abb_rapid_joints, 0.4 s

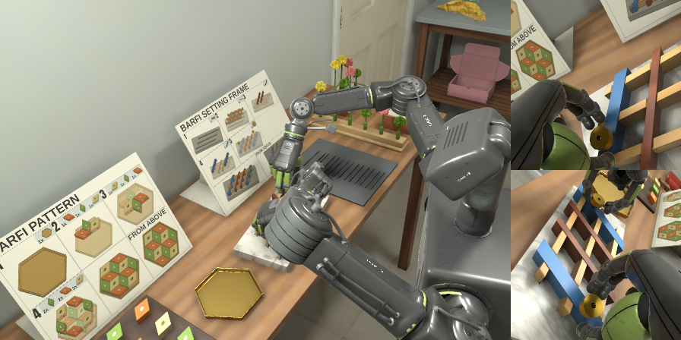R joints -55 117 53 91 137 -65 -62, 461 -303 71, -1 -1 -100, 24 97 -1, 35, tips 15 22 124, 24 72 125, 6 72 125, -10 40 66, -21 40 59. L joints 123 -2 -113 99 82 -68 102, 446 -99 70, 0 1 -100, -100 3 0, 35, tips 15 -22 124, 24 -72 125, 6 -72 125, -10 -40 66, -22 -39 59. Torso joints 274. Base. Camera 158 746 932, 29 -75 -59, -95 -32 -7
T_ROB_R: MoveAbsJ [-55.0,116.6,52.7,91.3,136.6,-65.4,-62.4], vmax, fine, tool0;
T_ROB_R: g_MoveTo 35.2;
T_ROB_R: Set_thumb [14.9,21.5,124.1];
T_ROB_R: Set_index [23.6,71.7,125.1];
T_ROB_R: Set_middle [6.0,71.9,124.7];
T_ROB_R: Set_ring [-9.8,40.3,65.8];
T_ROB_R: Set_little [-21.1,39.6,58.6];
T_ROB_L: MoveAbsJ [123.5,-2.2,-112.8,98.9,82.1,-67.5,101.9], vmax, fine, tool0;
T_ROB_L: g_MoveTo 35.2;
T_ROB_L: Set_thumb [15.2,-21.8,123.8];
T_ROB_L: Set_index [23.5,-71.9,125.3];
T_ROB_L: Set_middle [5.7,-72.2,125.1];
T_ROB_L: Set_ring [-9.7,-40.2,65.9];
T_ROB_L: Set_little [-21.6,-39.5,59.1];
Set_torso [273.8];
Set_base [0.0,0.0,0.0];

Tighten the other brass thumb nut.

T_ROB_R: MoveAbsJ [-65.2,132.1,57.4,71.1,144.7,-94.4,-107.4], vmax, fine, tool0;
T_ROB_R: g_MoveTo 31.0;
T_ROB_R: Set_thumb [14.9,25.5,124.1];
T_ROB_R: Set_index [23.6,67.7,125.1];
T_ROB_R: Set_middle [6.0,67.9,124.7];
T_ROB_R: Set_ring [-9.8,40.2,65.2];
T_ROB_R: Set_little [-21.3,38.8,59.4];
T_ROB_L: MoveAbsJ [106.6,-13.9,-98.0,76.4,81.5,-108.7,131.2], vmax, fine, tool0;
T_ROB_L: g_MoveTo 30.9;
T_ROB_L: Set_thumb [15.2,-24.8,123.8];
T_ROB_L: Set_index [23.5,-66.9,125.3];
T_ROB_L: Set_middle [6.7,-67.2,125.1];
T_ROB_L: Set_ring [-9.7,-40.3,66.0];
T_ROB_L: Set_little [-20.8,-38.7,59.9];
Set_torso [274.9];
Set_base [0.0,-0.1,0.0];
